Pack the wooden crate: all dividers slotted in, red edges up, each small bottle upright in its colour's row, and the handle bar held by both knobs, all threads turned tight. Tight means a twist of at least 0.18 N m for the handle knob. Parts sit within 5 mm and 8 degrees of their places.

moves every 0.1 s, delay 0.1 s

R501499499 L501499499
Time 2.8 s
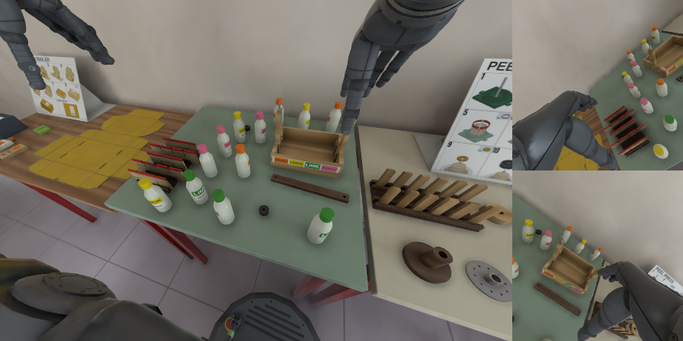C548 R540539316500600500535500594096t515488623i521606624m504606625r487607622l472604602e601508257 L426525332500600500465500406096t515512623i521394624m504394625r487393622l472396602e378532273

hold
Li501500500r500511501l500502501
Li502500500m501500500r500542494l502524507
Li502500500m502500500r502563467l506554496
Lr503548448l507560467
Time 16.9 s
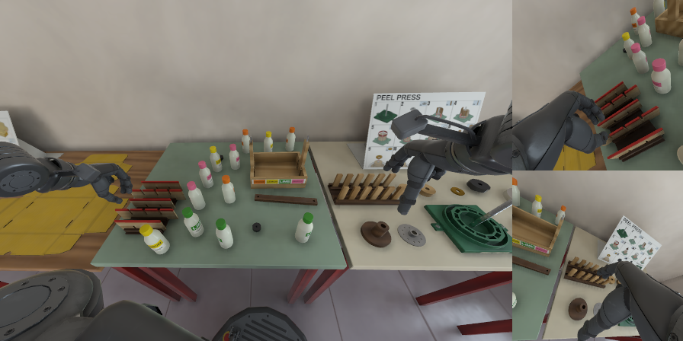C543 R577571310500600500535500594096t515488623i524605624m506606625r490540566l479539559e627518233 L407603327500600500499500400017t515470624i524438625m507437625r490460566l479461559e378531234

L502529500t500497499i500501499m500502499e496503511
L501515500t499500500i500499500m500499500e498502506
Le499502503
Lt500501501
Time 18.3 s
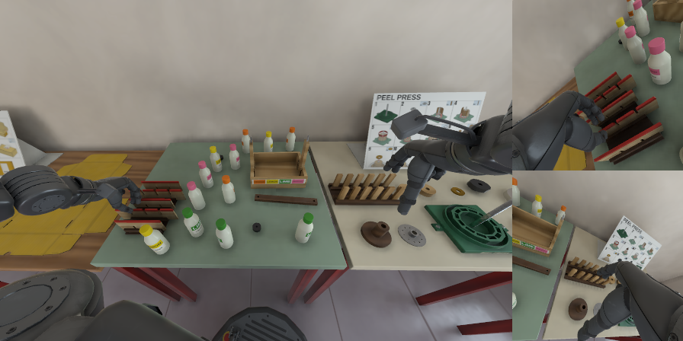C543 R577571310500600500535500594096t515488623i524605624m506606625r490540566l479539559e627518233 L407612328500600499499499400016t515469625i523438625m507438625r490460566l479461559e377533238

L502516500501500500500t500493499i500504500m500504500
L502514500m500504500
L501508500t500496500i500504500m500505500
Lt500497500i500504500m500505500
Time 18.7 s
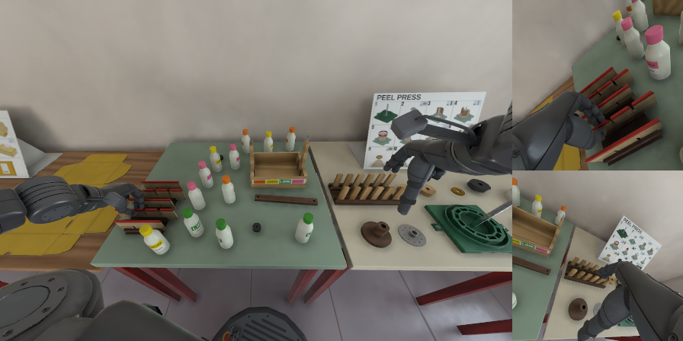C543 R577571310500600500535500594096t515488623i524605624m506606625r490540566l479539559e627518233 L408617327500600500499500400005t515462624i523442625m507442625r490460566l479461559e376536239

Li500504500m500505500
Li500504500m500503500
Lt500501500i500505500m500499500
L501500501t500498499i500500499m500502499
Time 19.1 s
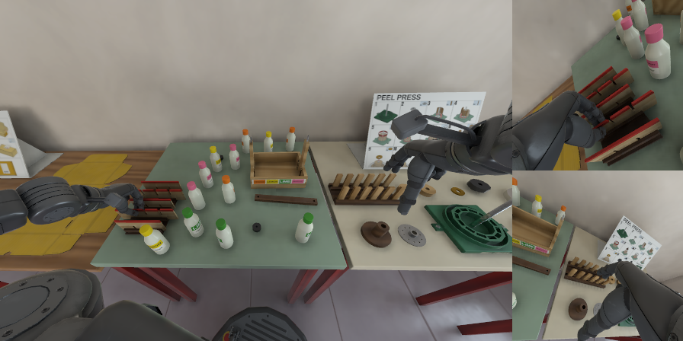C543 R577571310500600500535500594096t515488623i524605624m506606625r490540566l479539559e627518233 L408617328500600500499500400002t515463624i524446626m507445626r490460566l479461559e375536239

Lt501493498i499501499m499504498r500499499l500500499
L501498500t501491497i499501499r500500497l501500497
L501489500i499503499
L502480500t501494498r500500497l501500497
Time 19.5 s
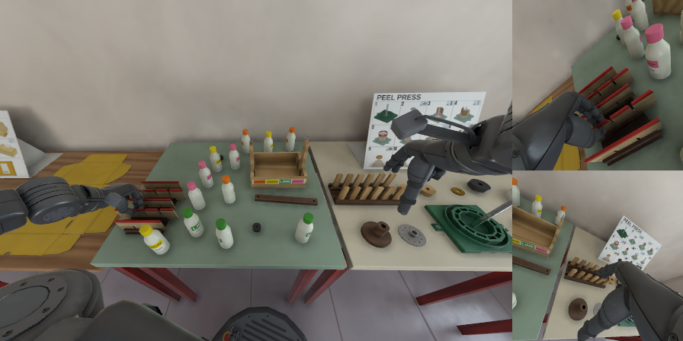C543 R577571310500600500535500594096t515488623i524605624m506606625r490540566l479539559e627518233 L408617327500600500499500400000t515461624i523445625m506446625r490460564l479461557e376536239

L502475500r500500497
L501477500r500500497l500500498
L501485501
L501494501r500499498l500499498
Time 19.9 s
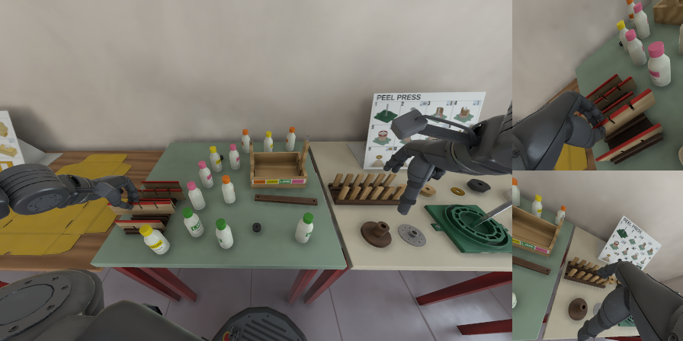C543 R577571310500600500535500594096t515488623i524605624m506606625r490540566l479539559e627518233 L408608328500600500499500400000t515461624i523445625m506446625r491460560l479461554e378530236

hold
hold
Lt500494499r499499499l500499499e498508498
Le495518495
Le494525494
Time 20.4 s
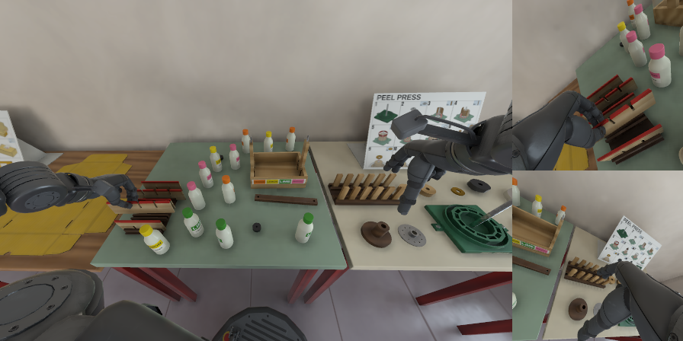C543 R577571310500600500535500594096t515488623i524605624m506606625r490540566l479539559e627518233 L408608328500600500499500400001t515461624i523445625m506446625r490459558l479459553e377534235

Lt500494498r500499499e494527494
Le495528495
Le496528495
Le497528496
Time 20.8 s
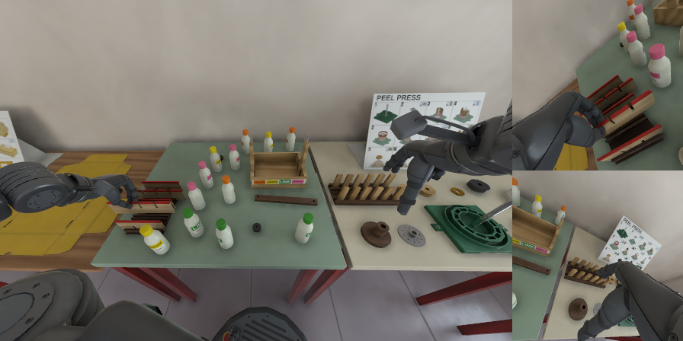C543 R577572310500600500535500594096t515488623i524605624m506606625r490540566l479539559e627518233 L408608328500600500499500400000t515461624i523445625m506446625r490458558l479459552e375545233

Le498528497
Le498528497
L501495501e499524499
L501483501e499513499
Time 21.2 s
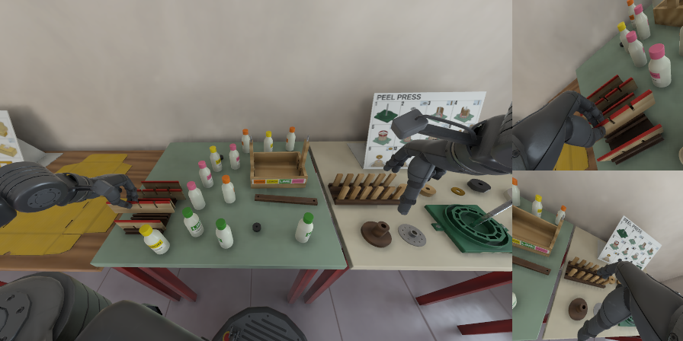C543 R577571310500600500535500594096t515488623i524605624m506606625r490540566l479539559e627518233 L408608328500600501499501400000t515461624i523445625m506446625r490458558l479459552e374556232

L501470500e500503502
L501455500e499498504
L504448502e497498511
L511445506e495496523
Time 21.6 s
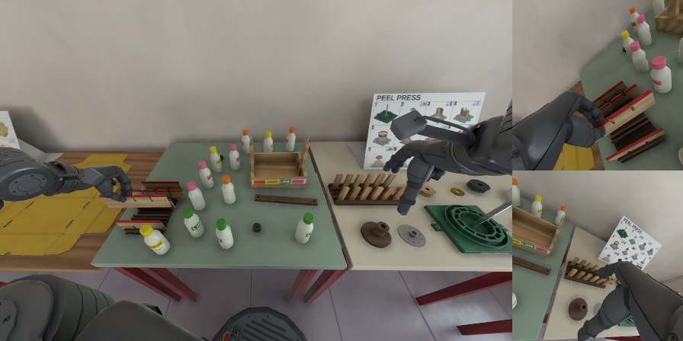C543 R577572310500600500535500594096t515488623i524605624m506606625r490540566l479539559e627518233 L408594328500600501499501400000t515461624i523445625m506446625r490458558l479459552e374557234

L520451511e494494536
L533463518e494493549
L544476523500500499500e498493559
L550487526e502496564
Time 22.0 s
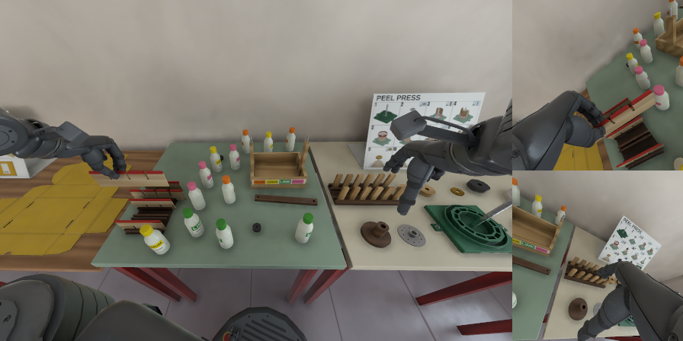C543 R577572310500600500535500594096t515488623i524605624m506606625r490540566l479539559e627518233 L417576333500600501499501400000t515461624i523445625m506446625r490458558l479459552e372554253

L551492527e507501568
L552493527501501499500
L552493526
L552494526
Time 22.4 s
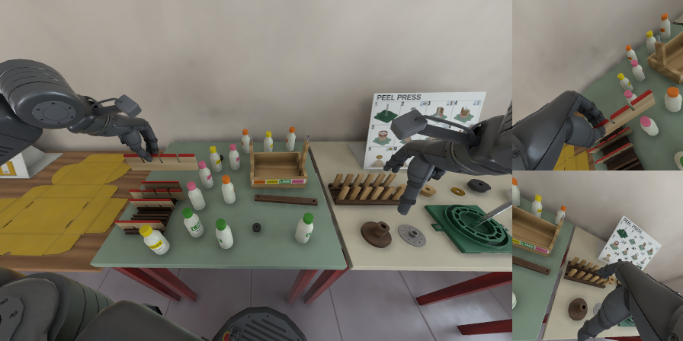C543 R577571310500600500535500594096t515488623i524605624m506606625r490540566l479539559e627518233 L435573342501600501498501400000t515461624i523445625m506446625r490458558l479459552e375554274

L552493526501500499500
L552493526502500499500
L552493526
L551494525
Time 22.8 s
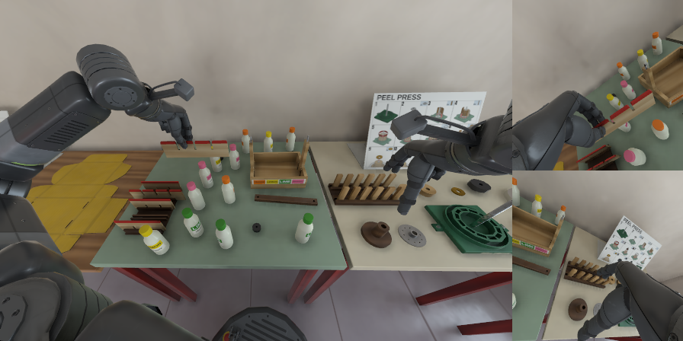C544 R577572310500600500535500594096t515488623i524605624m506606625r490540566l479539559e627518232 L456570353503600502498502400000t515461624i523445625m506446625r490458558l479459552e388556300

L551493525501501499500e542492539
L551493525
L551492525502500499500
L550494524502500499500
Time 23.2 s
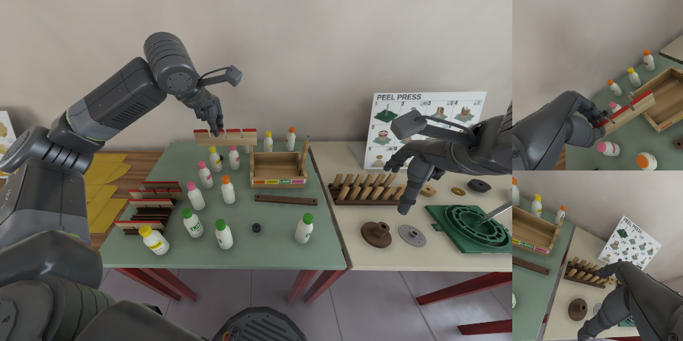C544 R577572310500600500535500594096t515488623i524605624m506606625r490540566l479539559e627518232 L477568364503600503497503400000t515461624i523445625m506446625r490458558l479459552e406554318

L550493525
L550493525
L550495525502500499500
L548503524e542497511
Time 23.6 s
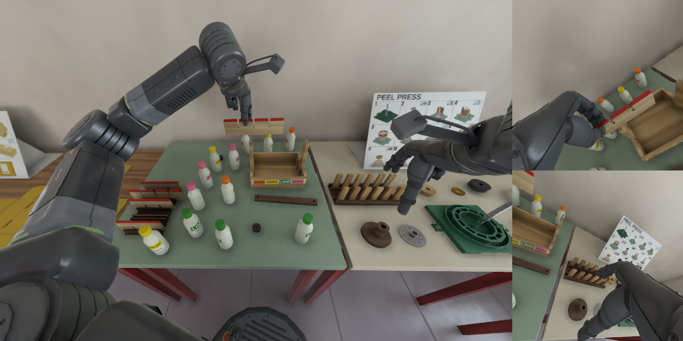C544 R577572310500600500535500594096t515488623i524605624m506606625r490540566l479539559e626518232 L501566376504600504497504400000t515461624i523445625m506446625r490458558l479459552e431551330

L542515521502501499500e536502508
L529533515e519513504
L515547508501500499500e507526502
L504555504e498534500
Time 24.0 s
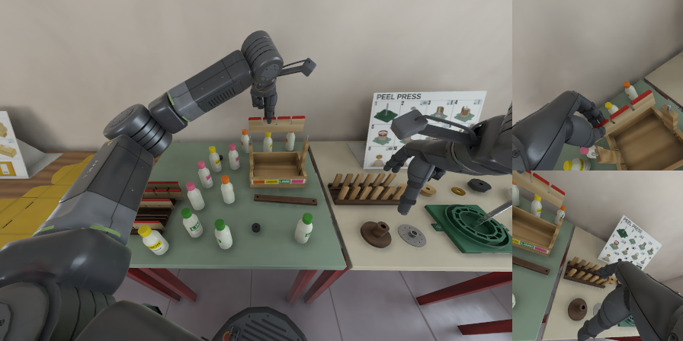C544 R576572310500600500535500594096t515488623i524605624m506606625r490540566l479539559e626518232 L516575384504600505497506400000t515461624i523445625m506446625r490458558l479459552e441555332

L499555501
L498550499
L499542498
L500527499
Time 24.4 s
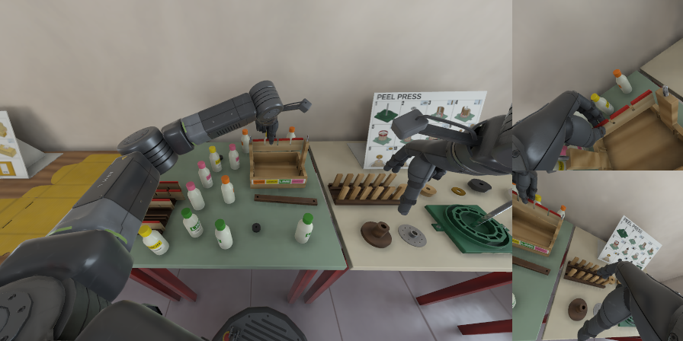C544 R577572310500600500535500594096t515488623i524605624m506606625r490540566l479539559e626518232 L517597384505600506497506400000t515461624i523445625m506446625r490458558l479459552e440567331

L499514500t499494498
L499505499
L499501499
hold
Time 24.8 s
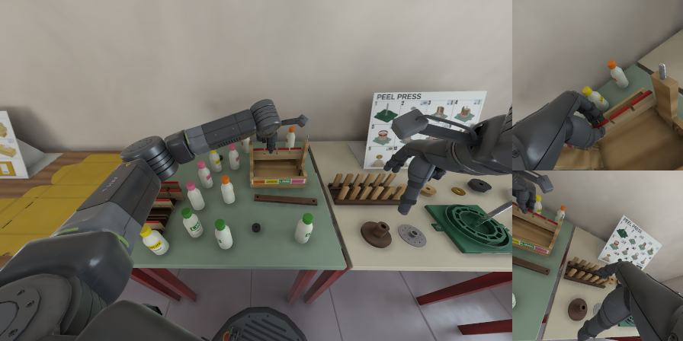C544 R577572310500600500535500594096t515488623i524605624m506606625r490540566l479539559e626518232 L517603384505600506497506400000t514461624i523445625m506446625r490458558l479459552e439570331

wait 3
L499498498
L498498498
hold
hold
